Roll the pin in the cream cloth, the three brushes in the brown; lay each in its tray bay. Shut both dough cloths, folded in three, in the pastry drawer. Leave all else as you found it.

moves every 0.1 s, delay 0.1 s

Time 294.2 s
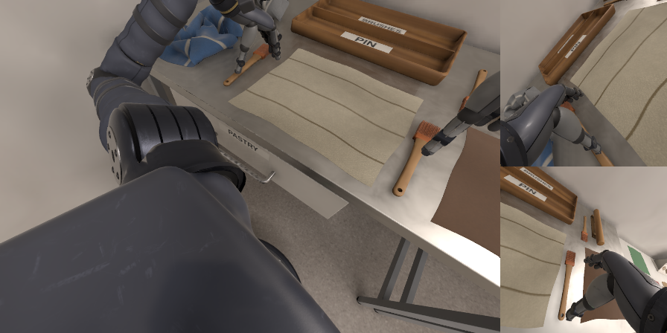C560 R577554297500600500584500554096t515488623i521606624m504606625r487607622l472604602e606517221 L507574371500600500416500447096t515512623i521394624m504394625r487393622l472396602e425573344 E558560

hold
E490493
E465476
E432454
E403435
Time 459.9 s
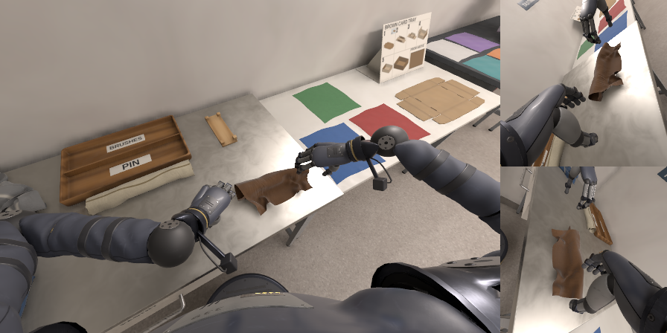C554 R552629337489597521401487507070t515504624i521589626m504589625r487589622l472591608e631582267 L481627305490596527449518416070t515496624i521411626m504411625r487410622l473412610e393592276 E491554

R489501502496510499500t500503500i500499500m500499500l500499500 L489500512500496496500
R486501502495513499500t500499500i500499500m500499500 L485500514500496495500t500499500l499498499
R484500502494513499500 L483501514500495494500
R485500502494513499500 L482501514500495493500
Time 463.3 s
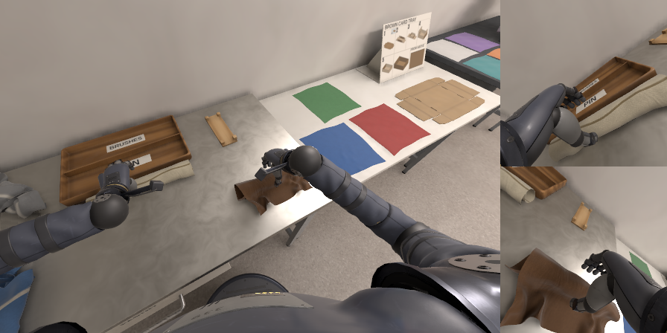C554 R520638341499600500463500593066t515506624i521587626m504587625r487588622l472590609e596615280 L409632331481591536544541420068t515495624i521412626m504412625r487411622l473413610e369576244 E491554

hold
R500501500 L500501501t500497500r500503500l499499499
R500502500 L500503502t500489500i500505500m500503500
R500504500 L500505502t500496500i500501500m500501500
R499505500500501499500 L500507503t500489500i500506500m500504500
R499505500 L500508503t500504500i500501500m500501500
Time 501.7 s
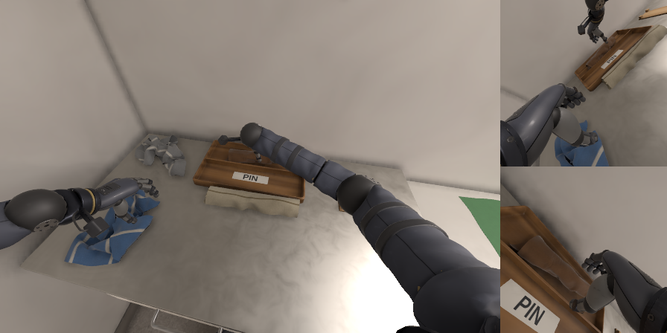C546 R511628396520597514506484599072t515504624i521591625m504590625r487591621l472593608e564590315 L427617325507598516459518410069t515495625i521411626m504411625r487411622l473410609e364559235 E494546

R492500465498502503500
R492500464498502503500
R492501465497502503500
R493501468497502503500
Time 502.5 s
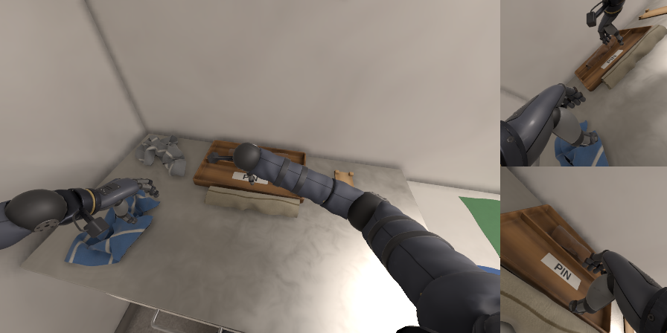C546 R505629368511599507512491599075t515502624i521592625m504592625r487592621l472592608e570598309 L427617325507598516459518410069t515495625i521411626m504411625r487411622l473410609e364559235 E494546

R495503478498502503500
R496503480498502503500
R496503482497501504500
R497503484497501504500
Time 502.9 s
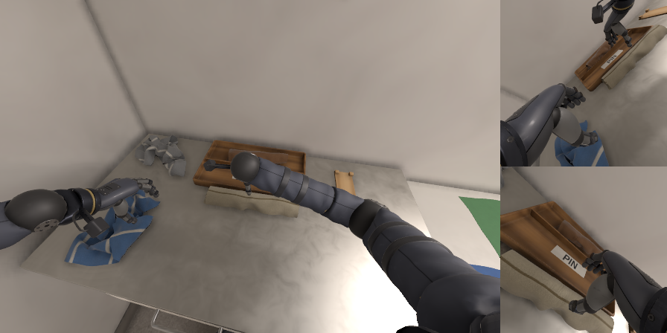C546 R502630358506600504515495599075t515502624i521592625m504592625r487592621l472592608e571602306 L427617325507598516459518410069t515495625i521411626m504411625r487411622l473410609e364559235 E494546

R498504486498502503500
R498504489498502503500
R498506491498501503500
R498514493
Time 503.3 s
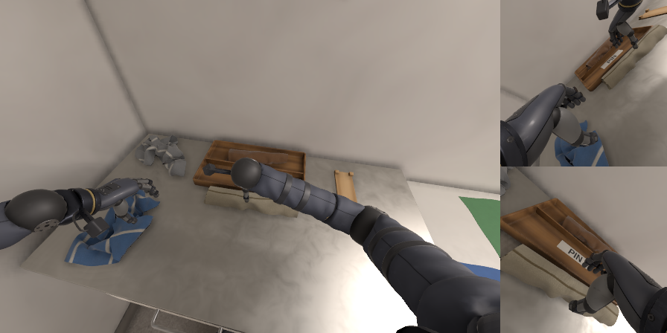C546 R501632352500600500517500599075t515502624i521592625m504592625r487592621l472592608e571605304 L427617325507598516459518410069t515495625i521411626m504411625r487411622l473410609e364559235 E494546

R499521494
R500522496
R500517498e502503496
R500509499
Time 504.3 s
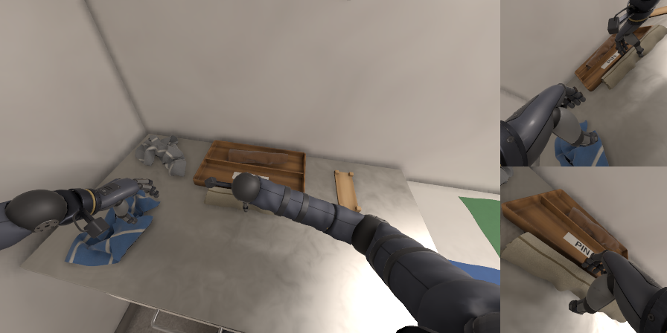C546 R501642349500600500517500598075t515502624i521592625m504592625r487592621l472592608e573609300 L427617325507598516459518410069t515495625i521411626m504411625r487411622l473410609e364559235 E494546

R499502496
R499502494
R499502494
R499503494
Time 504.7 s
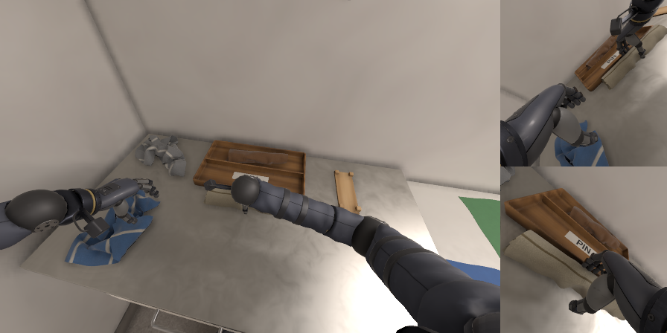C546 R500643348500600500517500598075t515502624i521592625m504592625r487592621l472592608e572610299 L427617325507598516459518410069t515495625i521411626m504411625r487411622l473410609e364559235 E494546

R499504494
R499505493
R499506493
R499506494i500498501m501498501
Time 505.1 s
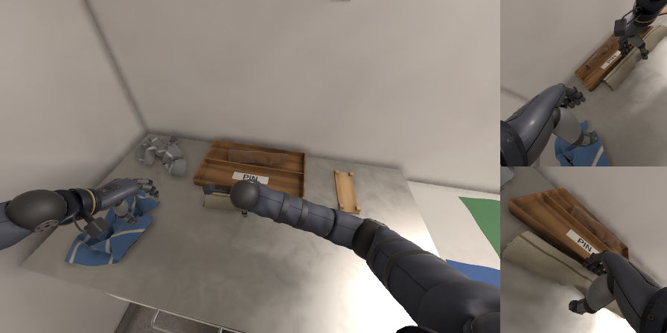C546 R500644345500600501518499598076t515502624i521593625m504593625r487592621l472592608e572611298 L427617325507598516459518410069t515495625i521411626m504411625r487411622l473410609e364559235 E494546

R499504495
R499503495
R499504494i500500499
R499505495
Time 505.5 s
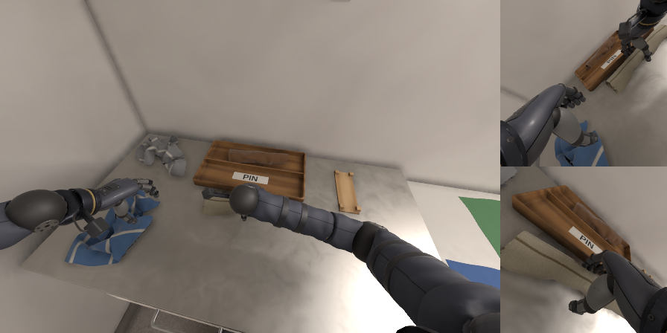C546 R499646343500600500517500598075t515502624i521591626m505592626r487592621l472592608e572612297 L427617325507598516459518410069t515495625i521411626m504411625r487411622l473410609e364559235 E494546

R499505496m499500499
R499505496
R499505496
R499505496m500499500
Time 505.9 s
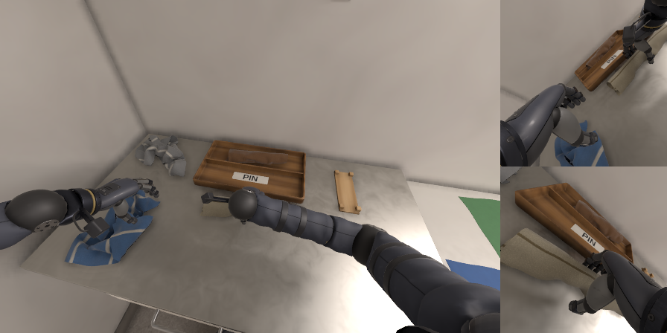C546 R499648341500600500517500598076t515502624i521592625m504592625r487592621l472592608e572613296 L427617325507598516459518410069t515495625i521411626m504411625r487411622l473410609e364559235 E494546

R500505496i500500501
R500506497m500499501
R500505498
R500503498
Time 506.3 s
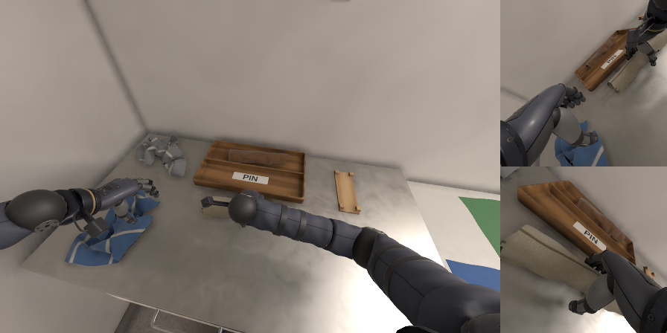C546 R499651340500600500517500598075t515502624i521592626m504592625r487593621l472592608e572614295 L427617325507598516459518410069t515495625i521411626m504411625r487411622l473410609e364559235 E494546

R500502499
hold
R500500500
hold
Rt500505500i500497500m500496500r500495500l500496501
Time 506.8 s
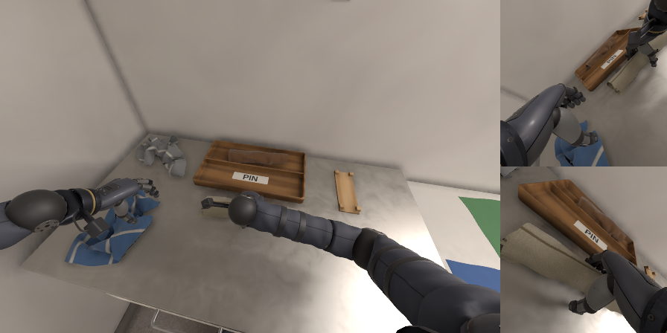C546 R499651339500600500517500598075t515502624i521592626m504592626r487593621l472593608e572614294 L427617325507598516459518410069t515495625i521411626m504411625r487411622l473410609e364559235 E494546

R500500501500499499500t500506500m500495500l500495501
R500500502500498499500i500497500r500494500l500494501
R500500502t500505500i500497500m500495500r500495500l500498500
R501500502t500505500i500497500m500495500r500495500l499501499
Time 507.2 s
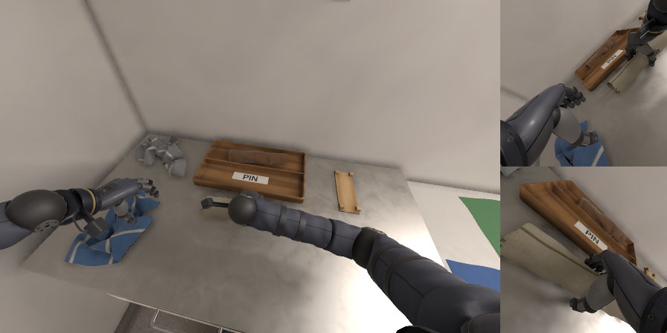C546 R499651340501600500516500599066t515507624i521589626m504587626r487587621l473584611e572614295 L427617325507598516459518410069t515495625i521411626m504411625r487411622l473410609e364559235 E494546

R501500503t500505500i500497500m500495500r500495500l499503498
R501500503t500505500i500497500m500495500r500495500l499503498
R501500503t500504500i500496500m500494500r500495500l499503498
Rt500504500i500496500m500494500r500495500l499508498
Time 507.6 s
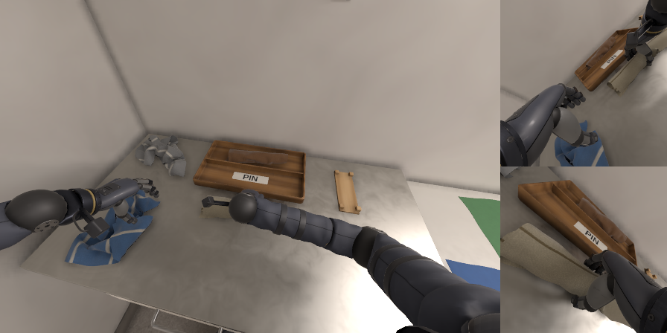C546 R499651341501600500516500599055t515513624i521585626m504580626r487581621l473583611e572614295 L427617325507598516459518410069t515495625i521411626m504411625r487411622l473410609e364559235 E494546

R501499502t500504500i500496500m500494500r500495500
R501499503t500504500i500496500m500494500r500495500
R501500503t500504500i500495499m500494499r500495500e502497504
Rt500504500i500495499m500494499r500495500
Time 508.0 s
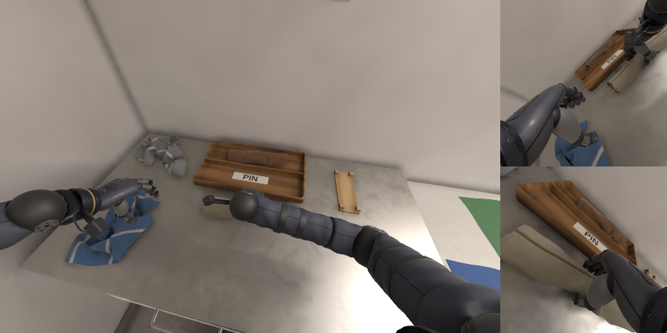C546 R499651342501600500516500599044t515517624i521580626m504574626r487575621l472590609e573613295 L427617325507598516459518410069t515495625i521411626m504411625r487411622l473410609e364559235 E494546

R500500501i500495500m500494500r500495500
Rt500504500i500496501r500495500
Ri500496501m500494500r500495500
Rt500501500i500495500m500493499r500494500
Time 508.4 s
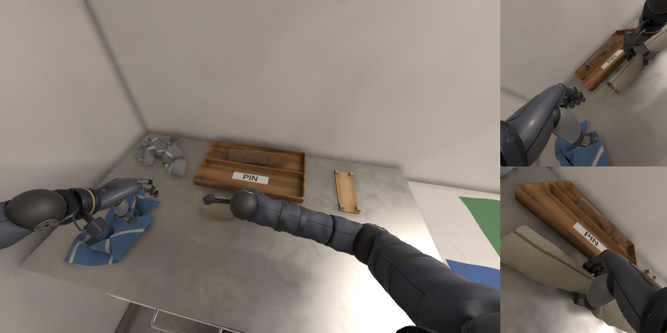C546 R499651343501600500516500599039t515517625i521574626m504570626r487570622l472591609e573612296 L427617325507598516459518410069t515495625i521411626m504411625r487411622l473410609e364559235 E494546

Rt500501500i500493500m500493499r500494500
Ri500493500m500492499r500494499
Rt499502500i500494500m500493499r500493499
Ri500493500m501492499r500493499
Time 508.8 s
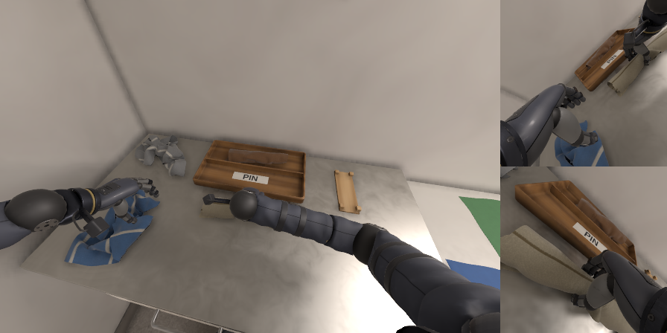C546 R499651343501600500516500599038t516514625i521567626m503565626r487566622l472590609e573612296 L427617325507598516459518410069t515495625i521411626m504411625r487411622l473410609e364559235 E494546

Rt499503499i500492499m501492498
Rt499503499i500492499m500492499r501494499
Rt499503500i500491499m500492499r501494500
Rt499504500m500492499r500494500
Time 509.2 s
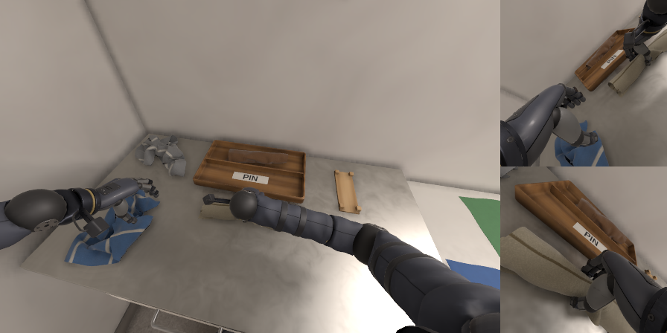C546 R499651343501600500516500599037t516508624i521562626m504560627r487561622l472590609e573612296 L427617325507598516459518410069t515495625i521411626m504411625r487411622l473410609e364559235 E494546

R500498499t499504500i500492499m500497499r500494499
R500496500t500507500i500495499m500496498r500492499
R500493501t500520498i499490496m501494496l501500500
R501490501t501532496i499485494m501491496l501499500
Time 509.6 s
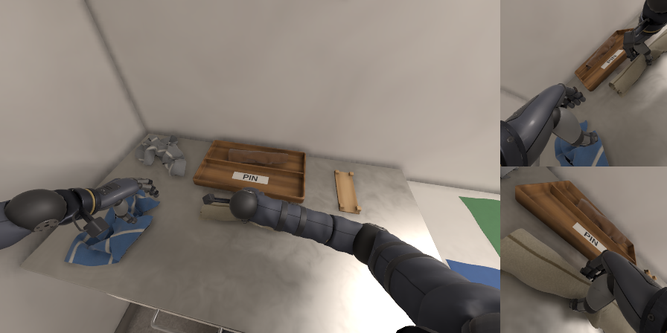C546 R499650343501600500516500599038t516505624i521559627m503557626r487557623l472590609e573612296 L427617325507598516459518410069t515495625i521411626m504411625r487411622l473410609e364559235 E494546

R501489501500499501500t501538493i499482492m501490495r501492497
R501490501r502491496l501499500
R500490501501500500500i499481492m500489495l501498501
R500491502502500500500t500537493
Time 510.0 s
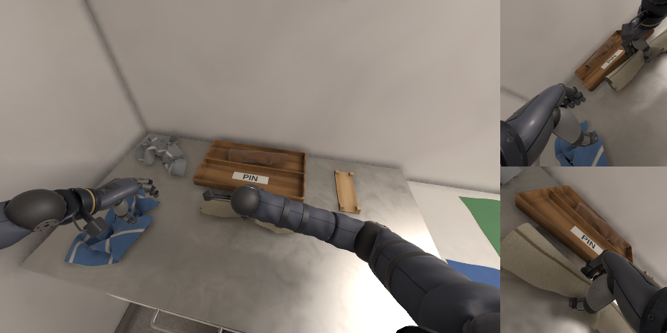C546 R499646343500600500515500599036t517507624i521559626m504557626r487557624l472589609e573611297 L427617325507598516459518410069t515495625i521411626m504411625r487411622l473410609e364559235 E494546

R500492502504500499500t500537493i498480492r501492496
R501492501506500499500m502488495l500501500
R500491501507500499500i499479492
R501491502507501499500t499537493
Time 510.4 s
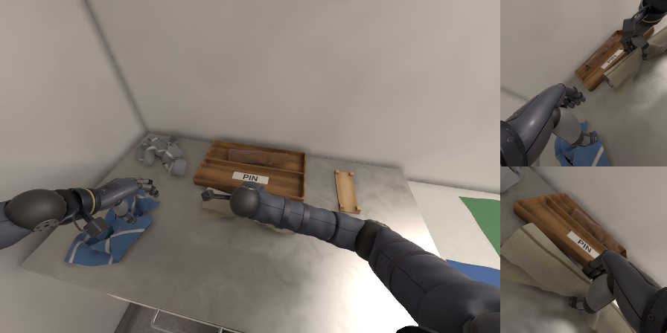C546 R500643344501600507515493599035t519508624i518560626m504556626r487556623l472588610e574611298 L427617325507598516459518410069t515495625i521411626m504411625r487411622l473410609e364559235 E494546

R501492502507501499500t499537493
R501493503506500499500
R500494503506500499500
R501495503507501498500
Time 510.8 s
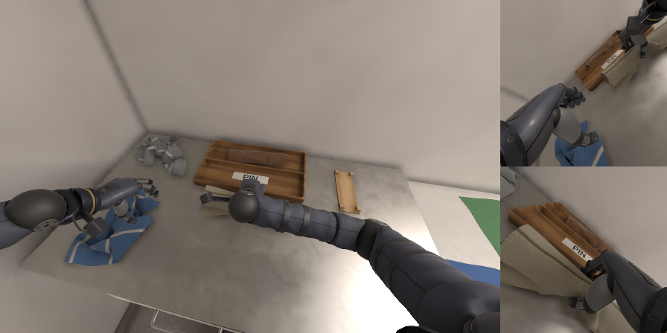C546 R500640346502598517515482597035t519508624i522559627m505556627r487556623l472588610e574610298 L427617325507598516459518410069t515495625i521411626m504411625r487411622l473410609e364559235 E494546

R501495503506501499500t499538493
R501496502504500499500
R500498501503500499500
hold
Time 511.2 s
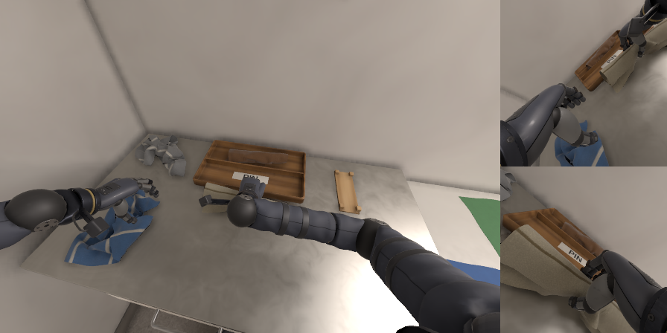C546 R500638347504597525516474595035t519508624i522559627m505556627r487556623l472588610e574610298 L427617325507598516459518410069t515495625i521411626m504411625r487411622l473410609e364559235 E494546

hold
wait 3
R500494497499500500500
R500489494e500496504
R498487490498500501500i498479492e498496504
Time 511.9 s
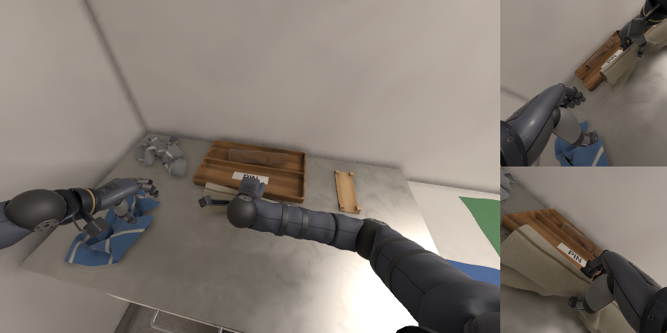C546 R500638347505597526516474595035t519508624i522559627m505556627r487556623l472588610e573610298 L427617325507598516459518410069t515495625i521411626m504411625r487411622l473410609e364559235 E494546

R498488486
R497490484498501500500m500487495
R496494481498501500500
R495497479498501500500m500487494r501492497
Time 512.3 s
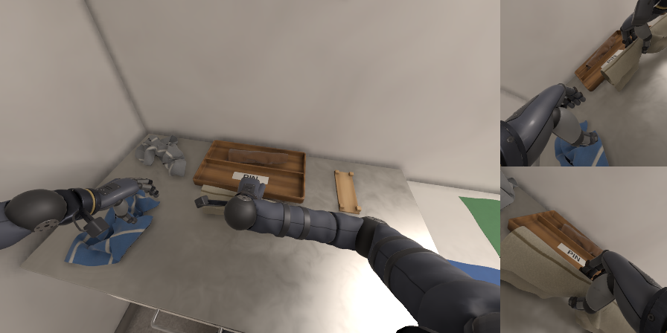C546 R499633341504597523517476596035t519508624i525559627m505556627r487557623l472588610e572610299 L427617325507598516459518410069t515495625i521411626m504411625r487411622l473410609e364559235 E494546

R495498478i495479492
R496497478498500500500
R496498478
R495502478498501501500i496478491e487524474
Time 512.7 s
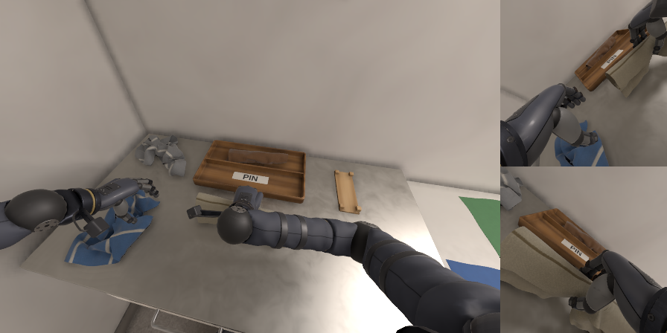C546 R497632332504598521517479596035t518508624i524559627m505556627r487557623l472588610e569612297 L427617325507598516459518410069t515495625i521411626m504411625r487411622l473410609e364559235 E494546

R496506479497501501500e485532462
R497510482497500500500e491521472
R498512488498500500500t500539492
R500515498498500500500
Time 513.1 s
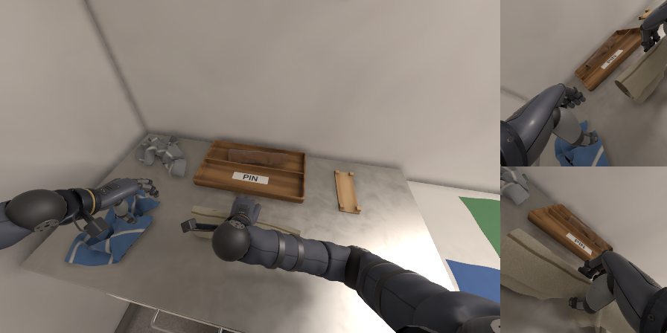C546 R495635323503598517518482597034t518507624i527558627m505556627r487557624l472588610e564622286 L427617325507598516459518410069t515495625i521411626m504411625r487411622l473410609e364559235 E494546

R502517507497500500500
R503517512497500501500
R503516514497500501500
R503516514497500501500
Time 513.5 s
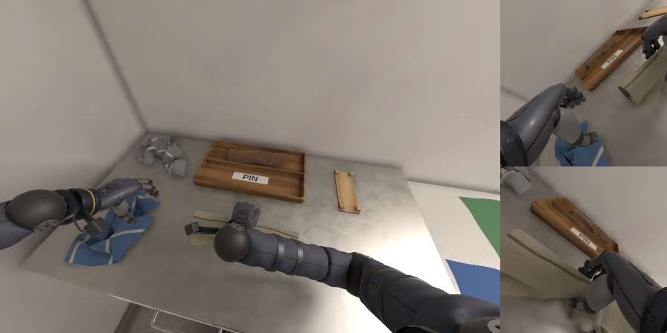C546 R496642325502599514518486597034t518507624i527557627m505556627r487557624l472588610e566624283 L427617325507598516459518410069t515495625i521411626m504411625r487411622l473410609e364559235 E494546

R503514514497500501500
R503511512497500500500
R502507509498500500500
R501503504
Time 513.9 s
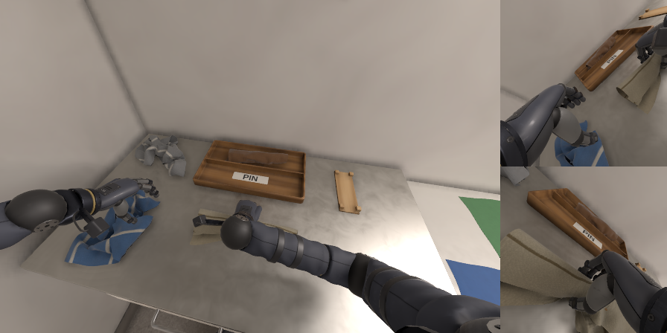C546 R497649331502600509518491598034t518507624i527557627m505556627r487557624l472588610e568623283 L427617325507598516459518410069t515495625i521411626m504411625r487411622l473410609e364559235 E494546

hold
hold
hold
hold
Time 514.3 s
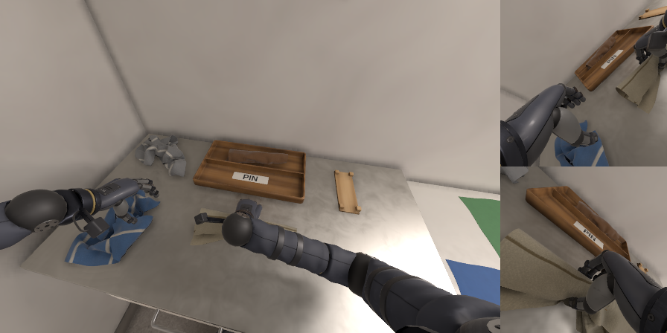C546 R497650332502600508518492598034t518507624i527558627m505556627r487557624l472588610e568623283 L427617325507598516459518410069t515495625i521411626m504411625r487411622l473410609e364559235 E494546

R500500500t499534494i493482492m499489494r501493497
Rt499526497i494493497m499502498r501503499
Rt498509500i497514500m499518500r498522500l501502499
Rt498498500i498526499m500529500r498530499
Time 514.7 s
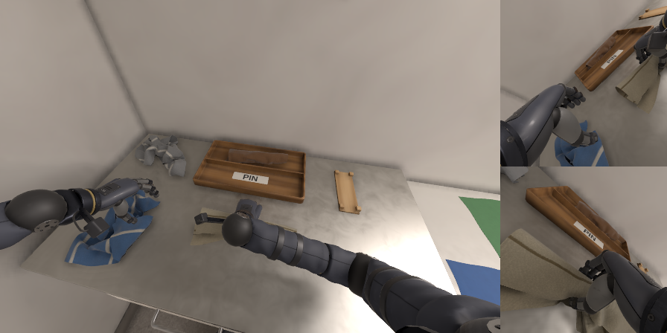C546 R497650332502600508518492598035t517508624i524559627m503557627r487558623l472588610e568623283 L427617325507598516459518410069t515495625i521411626m504411625r487411622l473410609e364559235 E494546

Rt499493500i498521498m501523498r500522499
Rt499491500i498519498m501514498r501508499l500502499
Rt500496500i499508499m500507498r502505499l500504499
Rm500504500r501504499
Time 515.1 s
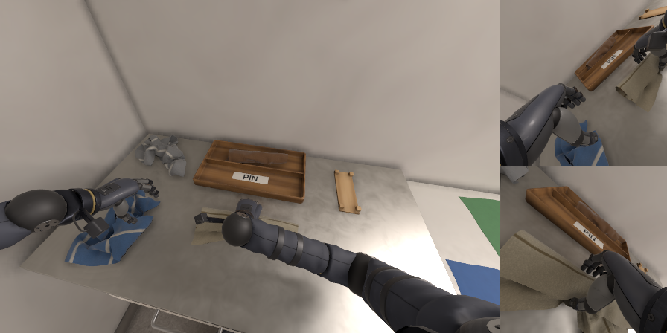C546 R497650332502600508518491598064t515506624i521585626m504585625r486585623l473587610e568623283 L427617325507598516459518410069t515495625i521411626m504411625r487411622l473410609e364559235 E494546

hold
hold
hold
hold
R500492500e501497505
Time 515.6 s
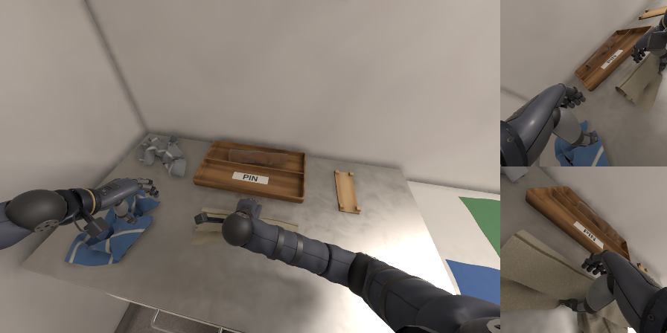C546 R497650332502600508518492598069t515505624i521589625m504589625r487589622l473591609e568623283 L427617325507598516459518410069t515495625i521411626m504411625r487411622l473410609e364559235 E494546

R500482500e499495508
R500474500e496495510
R501469500e495494511
R505468499500499500500e499493510
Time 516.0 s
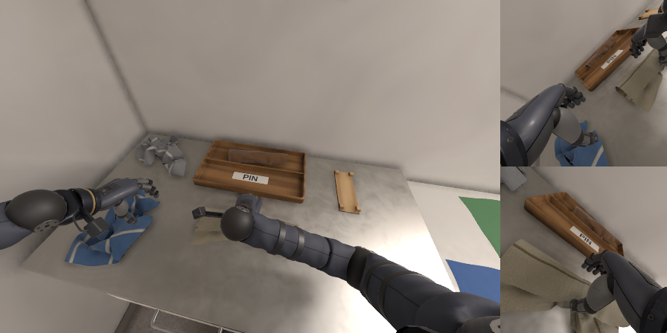C546 R497641332502600508518491598069t515505624i521589625m504589625r487589622l473591609e567621286 L427617325507598516459518410069t515495625i521411626m504411625r487411622l473410609e364559235 E494546

R510470498500497500500e505493509
R520474497500497500500e515494506
R528476496500497500500
R533480495500497500500
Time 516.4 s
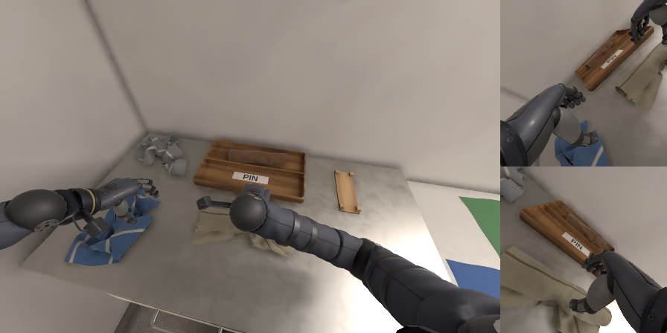C546 R504629331501600509515491598069t515505624i521589625m504589625r487589622l473591609e570619290 L427617325507598516459518410069t515495625i521411626m504411625r487411622l473410609e364559235 E494546

R533484494500496500500
R532489493500495500500
R532492494500494500500
R532494494500494499500
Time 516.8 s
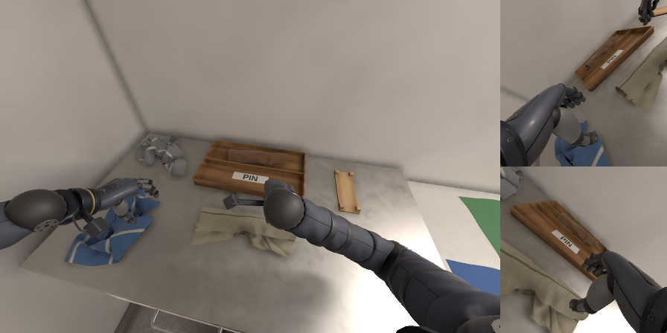C546 R518622328500600509508491599069t515505624i521589625m504589625r487589622l473591609e583616288 L427617325507598516459518410069t515495625i521411626m504411625r487411622l473410609e364559235 E494546

R533494493500494499500e541487486
R535496493499494500500e545483481
R535497493499494500500e545481477
R527499496500495500500
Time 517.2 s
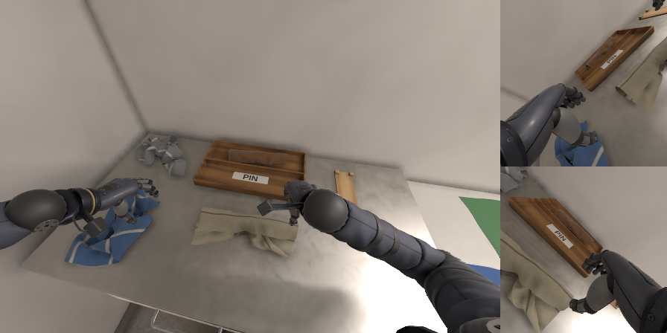C546 R533620325500600508499492600069t515505624i521589625m504589625r487589622l473591609e601611280 L427617325507598516459518410069t515495625i521411626m504411625r487411622l473410609e364559235 E494546

R513500499
R503500500
hold
hold
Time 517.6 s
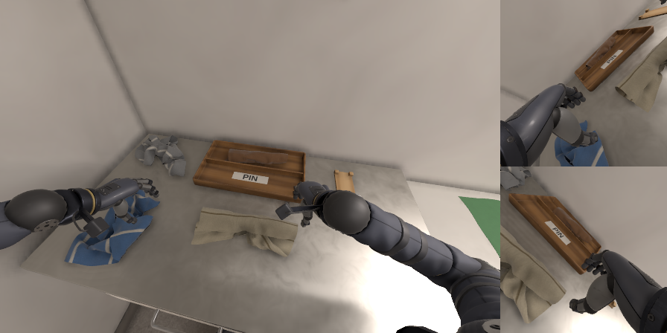C546 R538620324499600509495491600069t515505624i521589625m504589625r487589622l473591609e611606275 L427617325507598516459518410069t515495625i521411626m504411625r487411622l473410609e363559235 E494546

hold
B499500499
B491500490
B478501474
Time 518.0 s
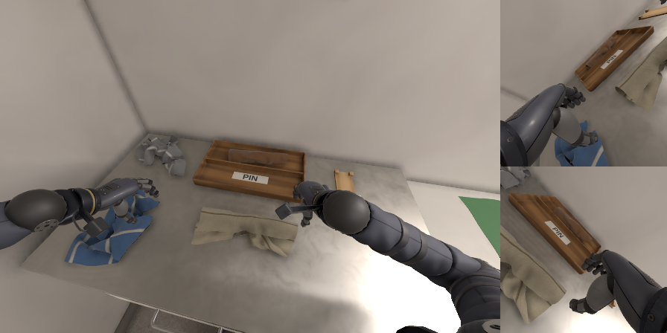C546 R538620324499600509495491600069t515505624i521589625m504589625r487589622l473591609e611606275 L427617325507598516459518410069t515495625i521411626m504411625r487411622l473410609e363559235 E494546

R501499497 L501499497 B463502454
L503497495 B452503442
R503498495 B446503437
L501498498 B447503438
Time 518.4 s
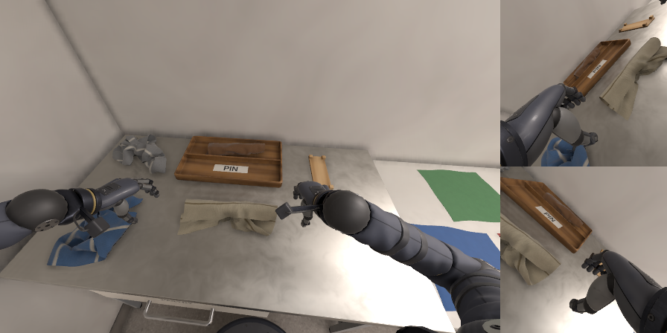C546 R538620324499600508495492600069t515505624i521589625m504589625r487589622l473591609e609606280 L427617325507598516459517410069t515495625i521411626m504411625r487411622l473410609e362559235 E494546

B452503443
B463502456
B477501473
hold
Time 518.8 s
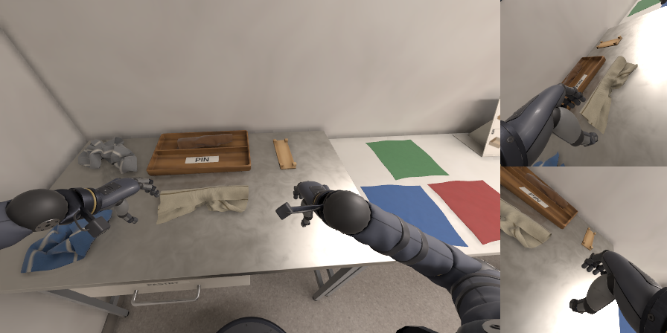C546 R538620325499600509495491599069t515505624i521589625m504589625r487589622l473591609e610606278 L428617326507598516459518410069t515495625i521411626m504411625r487411622l473410609e363559237 E494546

R498501504 L498502503
hold
hold
hold
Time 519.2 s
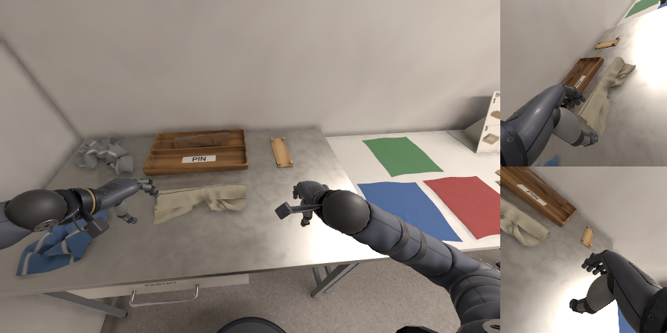C546 R538620324500600508495492600069t515505624i521589625m504589625r487589622l473591609e611606274 L428617325507598516459517410069t515495625i521411626m504411625r487411622l473410609e364559234 E494546

hold
L500500500
hold
R500501501
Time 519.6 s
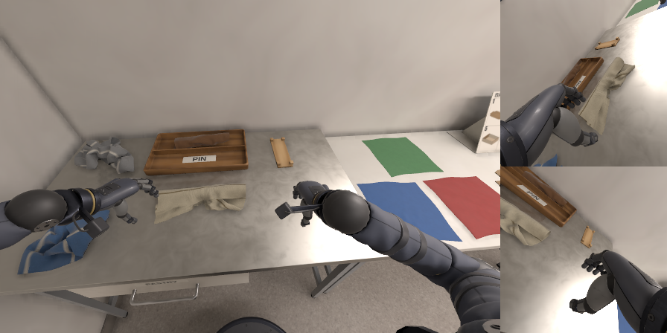C546 R538620325499600509495491600069t515505624i521589625m504589625r487589622l473591609e611606275 L427617325507598516459518410069t515495625i521411626m504411625r487411622l473410609e363559235 E494546

hold
R500499499
hold
hold
